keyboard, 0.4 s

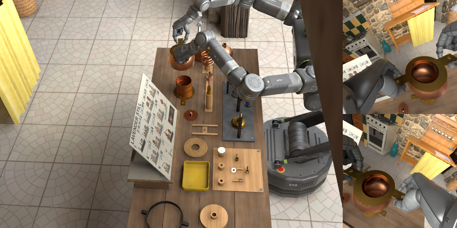R -25 1339 1678, -3 97 -26, -100 -3 -2, 13, tips 15 27 124, 15 65 125, 7 45 63, -10 43 56, -22 42 51. L -23 1338 1525, -4 97 26, 100 4 2, 12, tips 15 -28 124, 15 -65 125, 7 -45 63, -10 -43 56, -22 -42 51. Base. Camera 1636, -4 75 66, 100 5 0

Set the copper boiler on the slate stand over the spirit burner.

R> d1 s1 x13 L> s1 x12 B -67 92 -3.3
